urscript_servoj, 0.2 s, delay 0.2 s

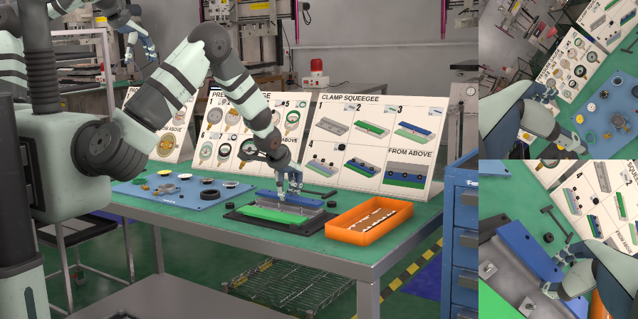R joints 144 20 -8 111 -2 6 -22, 533 -311 849, 0 0 -100, 100 1 0, 31, tips 13 16 104, 20 60 105, 5 60 105, -9 35 50. L joints 170 17 56 86 75 -42 -28, 442 123 1218, 0 0 -100, -100 0 0, 81, tips 13 10 103, 18 -89 104, 3 -89 105, -11 -90 102. Torso joints 626. Base. Camera -610 -1126 1298, 74 63 -24, 64 -77 -6
servoj([2.5051, 0.3471, -0.1351, 1.9373, -0.0409, 0.0970, -0.3791]) # right
rq_move(157) # right
set_thumb([0.013, 0.016, 0.104]) # right
set_index([0.020, 0.060, 0.105]) # right
set_middle([0.005, 0.060, 0.105]) # right
set_ring([-0.009, 0.035, 0.050]) # right
servoj([2.9595, 0.2925, 0.9813, 1.4953, 1.3025, -0.7258, -0.4839]) # left
rq_move(0) # left
set_thumb([0.013, 0.010, 0.103]) # left
set_index([0.018, -0.089, 0.104]) # left
set_middle([0.003, -0.089, 0.105]) # left
set_ring([-0.011, -0.090, 0.102]) # left
set_torso([0.626])
set_base([0.000, 0.000, 0.0000])

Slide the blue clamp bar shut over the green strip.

servoj([2.5410, 0.3387, -0.1394, 1.9411, -0.0340, 0.0660, -0.3722]) # right
rq_move(204) # right
set_thumb([0.015, 0.038, 0.098]) # right
set_index([0.019, 0.048, 0.102]) # right
set_middle([0.005, 0.049, 0.101]) # right
set_ring([-0.009, 0.036, 0.049]) # right
set_base([0.000, 0.000, -0.0002])
